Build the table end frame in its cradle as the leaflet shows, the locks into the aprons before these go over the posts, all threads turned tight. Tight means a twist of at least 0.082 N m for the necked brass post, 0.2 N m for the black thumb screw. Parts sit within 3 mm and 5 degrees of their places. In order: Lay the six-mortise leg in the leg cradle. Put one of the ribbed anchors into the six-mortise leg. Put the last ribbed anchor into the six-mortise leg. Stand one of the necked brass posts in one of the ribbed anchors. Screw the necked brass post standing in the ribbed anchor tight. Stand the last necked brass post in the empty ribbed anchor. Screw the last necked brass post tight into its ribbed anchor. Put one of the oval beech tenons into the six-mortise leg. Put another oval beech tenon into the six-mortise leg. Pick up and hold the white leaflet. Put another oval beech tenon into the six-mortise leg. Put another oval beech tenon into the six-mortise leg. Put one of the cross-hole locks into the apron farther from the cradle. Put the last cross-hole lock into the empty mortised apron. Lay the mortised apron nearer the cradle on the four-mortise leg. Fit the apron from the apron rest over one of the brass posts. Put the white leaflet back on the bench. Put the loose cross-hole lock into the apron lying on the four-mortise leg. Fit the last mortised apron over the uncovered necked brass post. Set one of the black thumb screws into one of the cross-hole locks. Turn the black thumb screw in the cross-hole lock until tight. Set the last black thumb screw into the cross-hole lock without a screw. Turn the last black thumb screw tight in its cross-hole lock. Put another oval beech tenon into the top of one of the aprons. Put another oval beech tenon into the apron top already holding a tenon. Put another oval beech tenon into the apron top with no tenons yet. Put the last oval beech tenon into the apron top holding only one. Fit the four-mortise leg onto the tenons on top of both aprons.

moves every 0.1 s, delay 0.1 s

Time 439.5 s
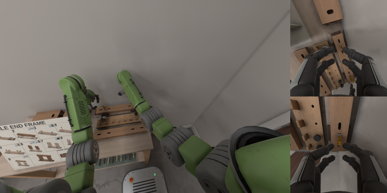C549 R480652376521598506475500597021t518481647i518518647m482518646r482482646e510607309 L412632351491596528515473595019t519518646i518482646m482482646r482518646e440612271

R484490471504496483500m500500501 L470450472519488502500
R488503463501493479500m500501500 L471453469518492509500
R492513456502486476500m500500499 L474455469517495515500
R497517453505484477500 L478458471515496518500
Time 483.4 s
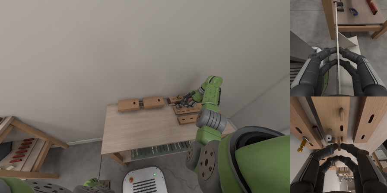C548 R578651370449586494511499401002t519493647i518511646m482506645r482495645e575598305 L420755200510571430401501488000t519503645i518491645m482491645r482504645e455647234

R471474528504497498500
R477480519501495499500
R484486509498495499500
R493492502498497500500
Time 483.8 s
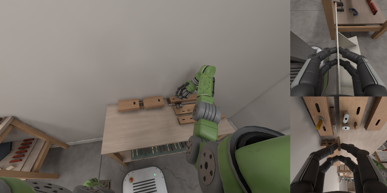C548 R567640380451587494515502401002t519493647i518511646m482506645r482495645e571592312 L421755200510571430401502488000t519503645i518491645m482491645r482504645e455647234

R498497499
hold
hold
hold
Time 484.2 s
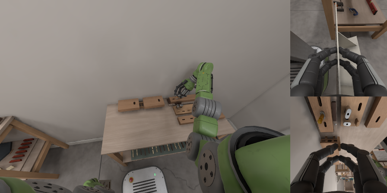C548 R565639381451587491517500402002t519493647i518511646m482506645r482495645e570590314 L420755200510571430401502488000t519503645i518491645m482491645r482504645e455647234

hold
R500502499 L499502500e500503500
R500508499e500511501 L500508500e501509500
R500515499e500518501 L500516499e501517500
R499519499e500521501 L500519499e502520500
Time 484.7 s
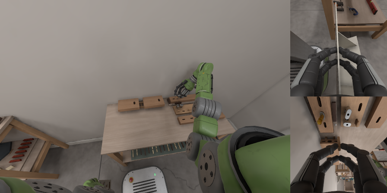C548 R565639381451587492517500401002t519493647i518511646m482506645r482495645e570590314 L420756200510571430401501488000t519503645i518491645m482491645r482504645e455647234

R499516499e500517500 L499516500e502517500
R500508499e500509500 L500508500e501509500
R500501498 Le500502500
hold
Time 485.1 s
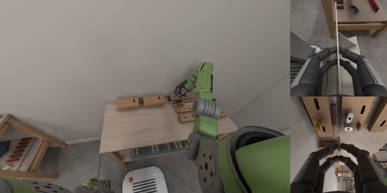C548 R565639381451587491517500401002t519493647i518511646m482506645r482495645e570590314 L420755200510571430401502488000t519503645i518491645m482491645r482504645e455646234

hold
hold
R501495506501500499500
R501492511501501500500
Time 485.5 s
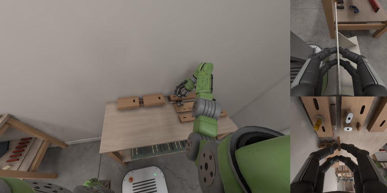C548 R565639381451587492517500401002t519493647i518511646m482506645r482495645e570590314 L420756200510571430401502488000t519503645i518491645m482491645r482504645e455647234

R496500510496504505500
R491513507491506508500
R493518513494503504500e504507520 Le502500500
R499515521501499498500
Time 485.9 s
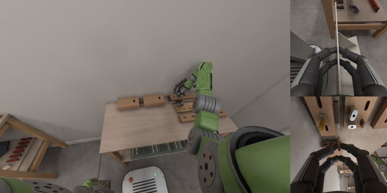C548 R563640385446583489513495401002t519493647i518511646m482506645r482495645e572589319 L420756200510571430401502488000t519503645i518491645m482491645r482504645e455647234

R504511521506497495500
R505508516507497494500
R503504508
R501501503503500498500
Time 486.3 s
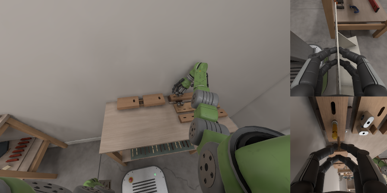C549 R564645393449586490516498401002t519493647i518511646m482506645r482495645e572589325 L420755200510571430401502488000t519503645i518491645m482491645r482504645e455646233

hold
hold
R500501499501499500500
R500504498501498500500
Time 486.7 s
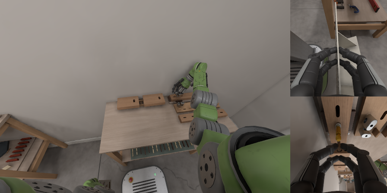C548 R564646394451587492516500401002t519493647i518511646m482506645r482495645e572590326 L420755200510571430401502488000t519503645i518491645m482491645r482504645e455646234

R499506498
R499506499 Lt499475484r500471482
R500505499
R500504499
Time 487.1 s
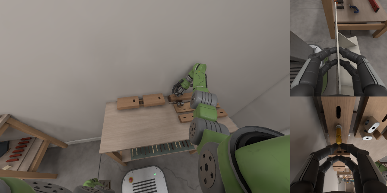C548 R564648394451587492518500402002t519493647i518511646m482506645r482495645e572590326 L420755200510571430401502488000t519503645i518491645m482491645r482504645e455646234

R500505498
R499506498
hold
R500501499
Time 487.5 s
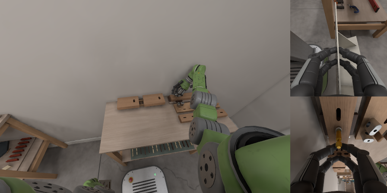C548 R564651394451587492518500402002t519493647i518511646m482506645r482495645e572591326 L420755200510571430401502488000t518503645i518491645m482491645r482504645e455646234

R500499499
hold
Rt500510495i500484493m500487494r500513494
R500503499t500503498i500494498m500496498r500504498
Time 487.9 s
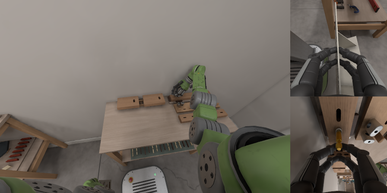C548 R564651394451587492518501402002t519493647i518511646m482506645r482495645e572591326 L420755200510571430401502488000t518503645i518491645m482491645r482504645e455646234

R500506499t500499500i500501500m500501500r500499500
R500506499t500499500m500501500r500499500
R499503499t500499500i500502500m500502500r500498500
Rt500498500i500502500m500502500r500498500
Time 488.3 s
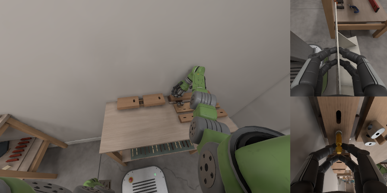C548 R564653394451587492518500402006t519491647i518513647m482507646r482493646e572592326 L420755200510571430401502488000t518503645i518491645m482491645r482504645e455646234

Rt500494500i500506500m500506500r500494500
R500496498t500494500m500507501r500493501
R500492498i500503500r500493501
R500488499i500499500m500504501
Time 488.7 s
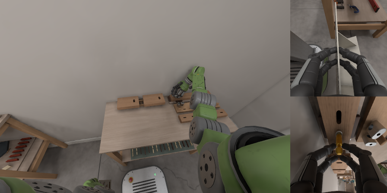C548 R564653394451587492518501402016t519485647i518517647m482512646r482488646e572592326 L420755200510571430401502488000t518503645i518491645m482491645r482504645e455646234

R500486499
R499490498i500499500m500502500
R499495498r500499500
hold
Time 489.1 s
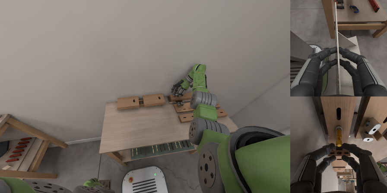C548 R564649394451587492517501402017t519484647i518516647m482516647r482484647e572591326 L420755200510571430401502488000t518503645i518491645m482491645r482504645e455646234

hold
R500499499
hold
R498495496498503500500t500501500i500499500m500499500r500501500
R494487491494509500500
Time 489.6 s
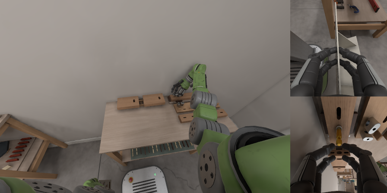C548 R564649394451587492517500402017t519484647i518516647m482517647r482484647e572591326 L420755200510571430401502488000t518503645i518491645m482491645r482504645e455646234

R491484486489520498500
R488487484484532494500
R488492485483540492500
R490495489485543490500
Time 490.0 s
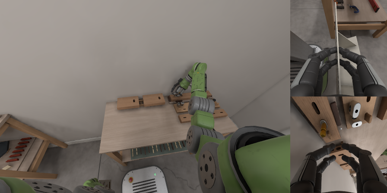C548 R561643389453588494483484403015t519485647i518516647m482516647r482485647e569595321 L420755200510571430401501488000t518503645i518491645m482491645r482504645e455646234

R494499492487544489500
R497500495490545488500
R500501495494545487500
R503501495496545487500
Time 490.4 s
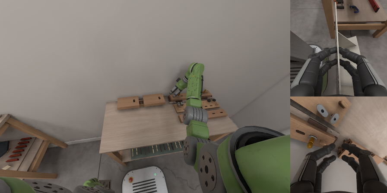C548 R559643387468595505426479436015t519485647i518516647m482516647r482485647e563606313 L420755200510571430401502488000t518503645i518491645m482491645r482504645e455646234

R506502493498545487500
R508503491499546486500
R509505487501546485500
R510505483502545485500
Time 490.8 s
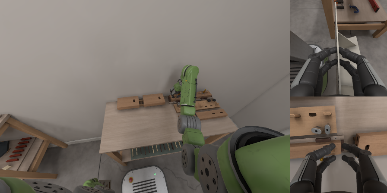C548 R563644385495599516400496495015t519485647i518516647m482516647r482485647e557615306 L421755200510571430401502488000t518503645i518491645m482491645r482504645e455647234

R510505479503545485500
R510505477505545485500
R509505476507544484500
R509505475510543484500
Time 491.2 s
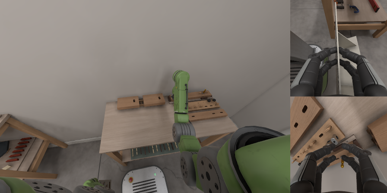C548 R568646376526595516419513556015t519485647i518516647m482516647r482485647e551622299 L421755200510571430401502488000t518503645i518491645m482491645r482504645e456646234

R508504476513542485500
R507504477517540485500
R506505480517534487500
R505509485514524491500
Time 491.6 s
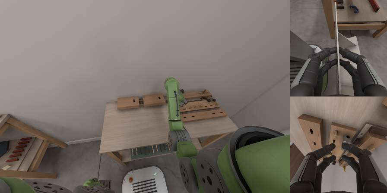C548 R572648367554584512466509594015t519485647i518516647m482516647r482485647e546629292 L421755200510571430401502488000t518503645i518491645m482491645r482504645e456646234

R503508492509514495500
R501505497504506497500
hold
Lt501475483
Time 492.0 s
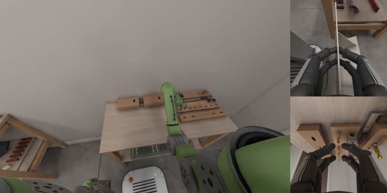C548 R573650364561578510484499599015t519485647i518516647m482516647r482485647e544633288 L421755200510571430401502488000t518503645i518491645m482491645r482504645e456646234

hold
R501502498499500501500
R501506498
R500510499499501500500
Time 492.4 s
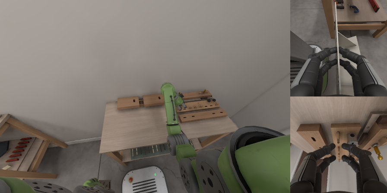C548 R573651364561579510484500599015t519485647i518516647m482516647r482485647e544633288 L421755200510571430401502488000t519503645i518491645m482491645r482504645e456647234

R500513499
R500513499
R500510499500500501500
R501505499
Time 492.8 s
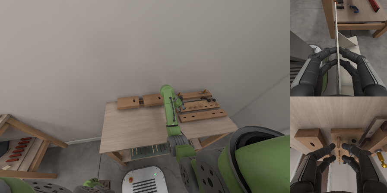C548 R573656364561579509485501599015t519485647i518516647m482516647r482485647e544634287 L421755200510571430401502488000t519503645i518491645m482491645r482504645e456647234

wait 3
R500500499
Rt500503500i500497500m500497500r500503500
Rt500506500i500495500m500495500r500505500
Ri500495500r500505500
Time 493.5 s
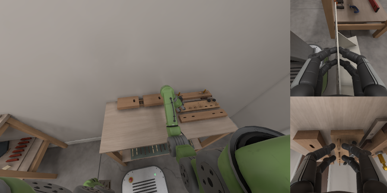C548 R573657364560579509485501599014t519485647i518515647m482515647r482485647e545635287 L421755200510571430401502488000t519503645i518491645m482491645r482504645e456647234

Rt500506500i500495500m500495500r500505500
Rt500501500i500499500m500495500r500505500
Rm500495500r500505500
Rm500495500r500505500
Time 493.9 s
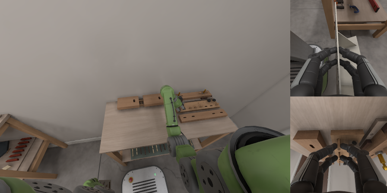C548 R573657364560579509485501599005t519490647i518512647m482509647r482491647e545635287 L421755200510571430401502488000t519503645i518491645m482491645r482504645e456646234

Rt500506498i500493498m500496498r500505498
Rt500511495i500485494m500489494r500511494
Rt500516493i500479490m500483490r500518490
R500499499t500515493i500479489m500482490r500518490
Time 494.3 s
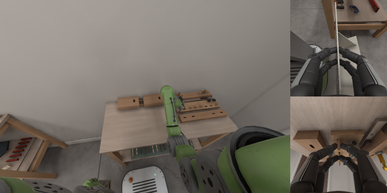C548 R573657364560579509485501599004t519491647i518511647m482506646r482494646e545635287 L421755200510571430401502488000t519503645i518491645m482491645r482504645e456647234

R500496499i500479489
R500493499
R501488499i500479490
R502484500
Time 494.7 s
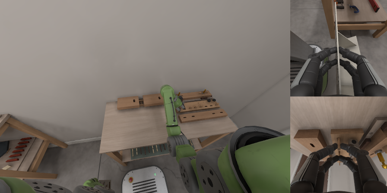C548 R573656364561579509485501599002t519492647i518510647m482506645r482495646e544634287 L421755200510571430401502488000t519503645i518491645m482491645r482504645e456647234

R509475503500501499500
R516468509500502499500
R520468525500505499500
R520474540500509500500
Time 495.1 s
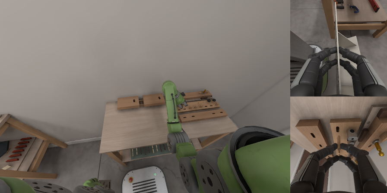C548 R576647366561579508486501599002t519492647i518510647m482506645r482495646e545630291 L421755200510571430401502488000t519503645i518491645m482491645r482504645e456647234

R520483548501509505500
R521491550501506509500
R516500548501497505500
R508508542502490498500
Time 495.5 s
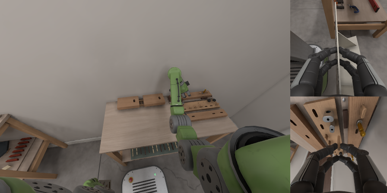C548 R584639383557582500497501600002t519492647i518510647m482506645r482495646e549617312 L421755200510571430401502488000t519503645i518491645m482491645r482504645e456646234

R499514528502489495500
R493515515502492495500
R493510506
R497505501
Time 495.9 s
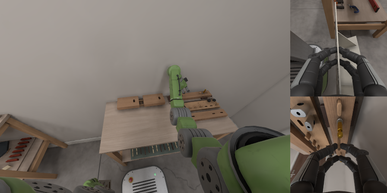C548 R585644397560580507486501599002t519492647i518510647m482506645r482495646e548614318 L421755200510571430401502488000t519503645i518491645m482491645r482504645e455646234

R500500500501499500500
hold
R500500499
R501502499500499500500
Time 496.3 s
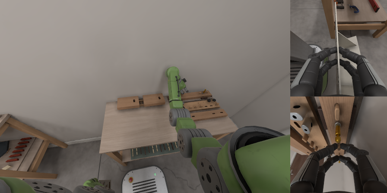C548 R585645397561579509485501599002t519492647i518510647m482506645r482495646e548615317 L421755200510571430401502488000t519503645i518491645m482491645r482504645e456646234

R502504499499498500500
R502506499
R501506499
R500505499
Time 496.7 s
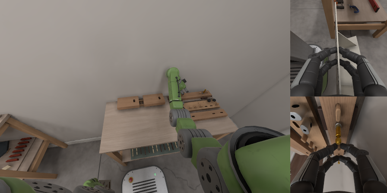C548 R585647397561579509483502599002t519492647i518510647m482506645r482495646e548616317 L421755200510571430401502488000t519503645i518491645m482491645r482504645e456646234

R500505499
R500506499
R500506499
R501506498 Lt499475484m500538470r500471483
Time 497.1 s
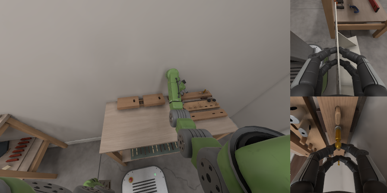C548 R585649398561579510483501599002t519492647i518510647m482506645r482495646e548616317 L421755200510571430401502488000t519503645i518491645m482491645r482504645e456646234

hold
hold
hold
R503498499
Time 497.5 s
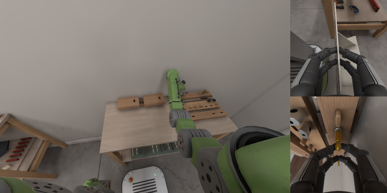C548 R585649398560579510483501599002t518492647i518510647m482506645r482495646e548616317 L421756200510571430401502488000t518503645i518491645m482492645r482504645e456647234

R503491499
R503483499500500500500
R501477499
R500479498
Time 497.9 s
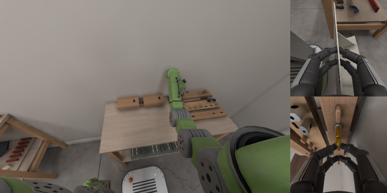C548 R585646397560579509483501598002t519492647i518510647m482506645r482495646e548615317 L420755200510571430401502488000t518503645i518491645m482492645r482504645e455646234

R499485499
R500492499
hold
hold
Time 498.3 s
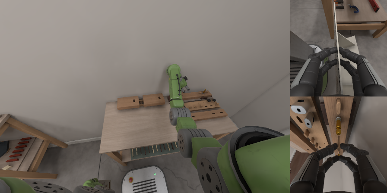C548 R585640398560579510483501598002t519492647i518510647m482506645r482495646e548614318 L421755200510571430401502488000t518503645i518491645m482492645r482504645e456647234

Lm500538471r500470481
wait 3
R500499498
hold
hold
